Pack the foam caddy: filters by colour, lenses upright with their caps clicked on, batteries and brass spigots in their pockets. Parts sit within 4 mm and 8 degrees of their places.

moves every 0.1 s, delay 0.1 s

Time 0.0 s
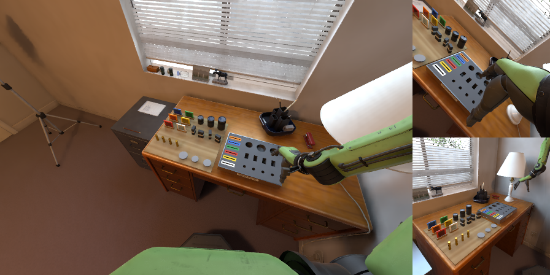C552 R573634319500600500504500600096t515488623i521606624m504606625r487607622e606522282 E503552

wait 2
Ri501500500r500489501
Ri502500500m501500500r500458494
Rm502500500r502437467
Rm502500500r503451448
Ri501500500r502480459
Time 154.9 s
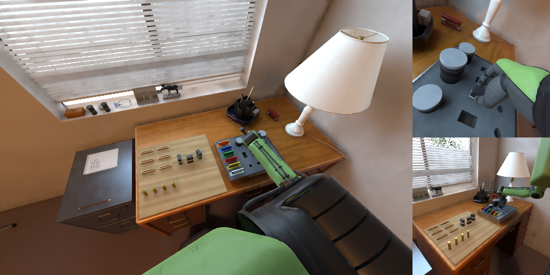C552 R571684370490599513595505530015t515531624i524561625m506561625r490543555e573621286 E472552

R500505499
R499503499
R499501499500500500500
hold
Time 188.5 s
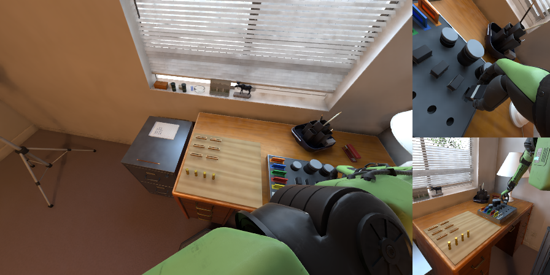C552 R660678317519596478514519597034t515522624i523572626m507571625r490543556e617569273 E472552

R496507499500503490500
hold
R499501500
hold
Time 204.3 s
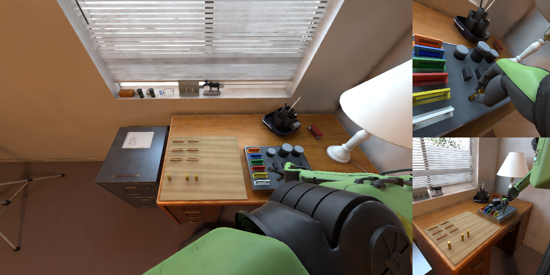C552 R597679326503600502564497577007t514535624i524556625m506558625r490544556e615578269 E472552

R499505500500501500500
R500506500
R500505500500501500500
R500505500
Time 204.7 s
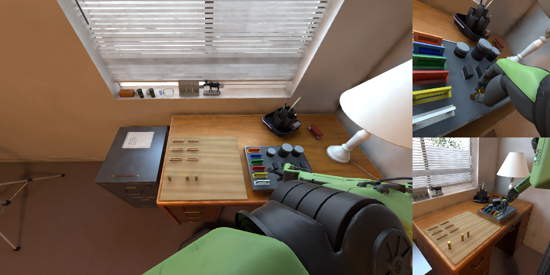C552 R597681327502600502565497576007t514535624i524556625m506558625r490544556e614582266 E472552

R500505500500501500500
R500505500
R500505500500501500500
R499505500500501500500
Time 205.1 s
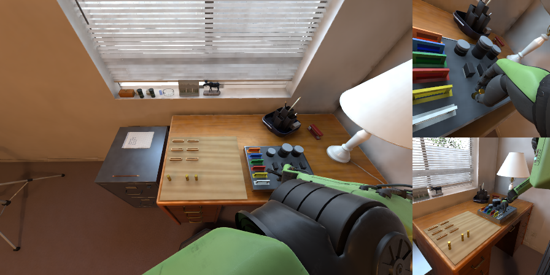C552 R597684327502600501566498575007t514535624i524556625m506558625r490544556e613586263 E472552

R499505500500501500500
R500505500
R500505500500501500500
R500505500
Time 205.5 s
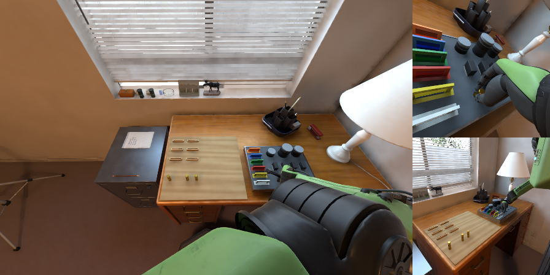C552 R597686327502600501567498574007t514535624i524556625m506558625r490544556e611590261 E472552

hold
R499501500500500500500
hold
hold
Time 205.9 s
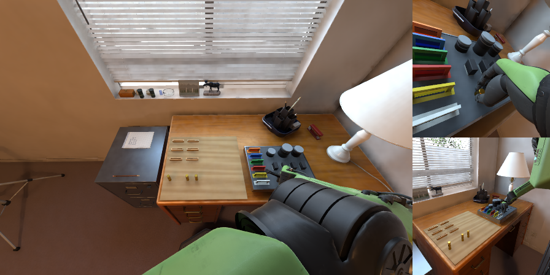C552 R597687327502600501568498574007t514535624i524556625m506558625r490544556e611591261 E472552

R500500500
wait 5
R501500500t501507498i499497499m500496499
R501499500t500501500i500499500m500499500
R500499500t500498500i500501500m500501500
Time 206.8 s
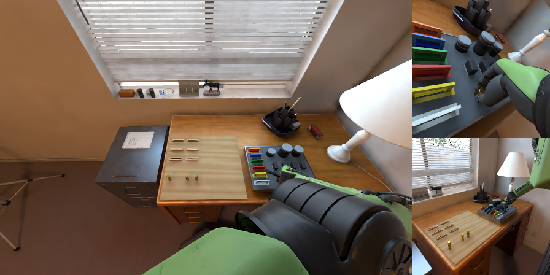C552 R597687327502600501568498574007t514535624i524556625m506559625r490544556e611590261 E472552

R500497500t500497500i500503500m500503500
R500491500501500500500t500497500i500504500m500504500
R497484500501499499500t500495500i500508500m500505500r500499502
R485478500499495497500t501497500r500497506
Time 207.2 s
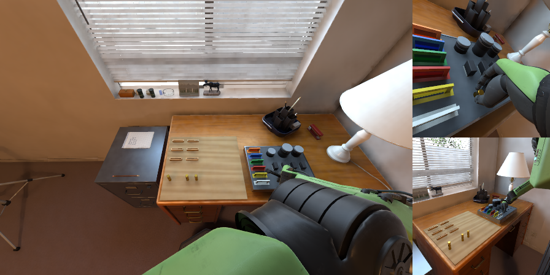C552 R597684327502600502567497574015t514531624i524560625m506562625r490544556e613586264 E472552

R472476501498490496500t501498500r500497506
R460480502497486497500t501496500i500505500m501504500r500498506
R453487502496484499500t500496500r500500505
R451492502497483501500
